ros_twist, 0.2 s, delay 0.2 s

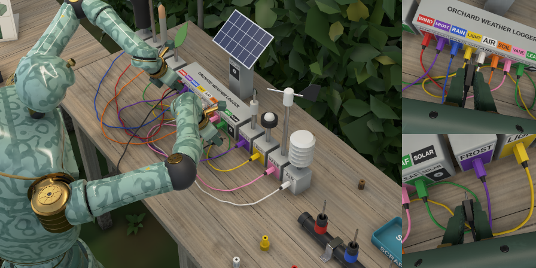R 622 1 903, 46 6 -88, 15 -99 1, 15. L 565 204 987, 50 18 -85, 35 -94 0, 15. Base. Camera 151 -1261 2279, 22 67 -71, 94 -35 -3

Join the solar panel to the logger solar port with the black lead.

right_twist: {linear: {x: 0.031, y: 0.033, z: -0.032}, angular: {x: 0.04, y: 0.00, z: 0.07}}
right_gripper: {position: 0.000}
left_twist: {linear: {x: 0.034, y: 0.005, z: -0.031}, angular: {x: 0.00, y: 0.03, z: -0.05}}
left_gripper: {position: 0.000}
cmd_vel: {linear: {x: 0.000, y: 0.000}, angular: {z: 0.00}}
